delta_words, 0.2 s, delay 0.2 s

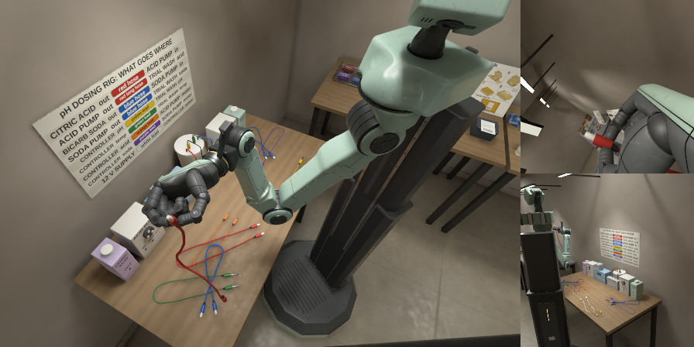R -146 471 242, 8 0 -100, -99 9 -8, 3, tips 23 40 129, 24 69 130, 8 54 76, -14 52 68. Base. Camera 1976, 2 78 62, 100 -3 0

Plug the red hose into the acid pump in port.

R right 1 up 1 tipaway 0 close 3t501505498i501496498m500499500r500500500 B573502532
